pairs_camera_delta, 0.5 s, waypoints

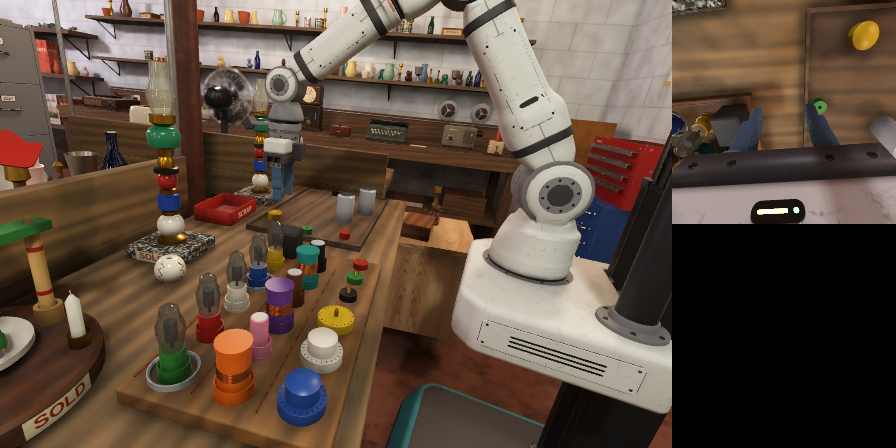R -120 -72 783, -8 94 34, 25 -31 92, 50. Camera 340, 9 -93 -35

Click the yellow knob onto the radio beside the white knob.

position x=-44 y=+12 z=+153 rotation rx=+0.3 ry=+0.0 rz=+0.1
